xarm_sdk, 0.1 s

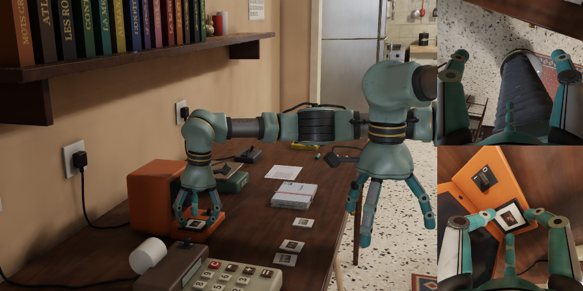R 620 -550 43, 7 -7 -100, 27 96 -5, 56, tips 0 -36 147, 31 18 146, -31 18 146. L 445 -86 179, 0 0 -100, 0 -100 0, 142, tips 0 82 147, 71 -41 147, -71 -41 147. Camera 1015 512 536, -39 -89 -26, -91 41 -3
right.set_servo_cartesian([619.9, -550.5, 43.4, -177.4, 5.0, 164.4])
right.set_gripper_position(332)
right.move_thumb(0.0, -36.3, 146.6)
right.move_index(30.6, 17.7, 146.4)
right.move_middle(-30.8, 17.8, 146.5)
left.set_servo_cartesian([444.5, -85.9, 179.0, 179.9, 0.1, 0.0])
left.set_gripper_position(850)
left.move_thumb(0.0, 82.0, 146.6)
left.move_index(71.1, -41.1, 146.5)
left.move_middle(-71.1, -41.1, 146.5)

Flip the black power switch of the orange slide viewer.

right.set_servo_cartesian([610.8, -542.2, 52.6, -178.5, 4.8, 164.6])
right.set_gripper_position(353)
right.move_thumb(0.0, -37.1, 146.3)
right.move_index(33.1, 19.0, 146.1)
right.move_middle(-31.8, 18.2, 146.6)
left.set_servo_cartesian([444.5, -85.8, 179.1, 179.9, 0.0, 0.0])
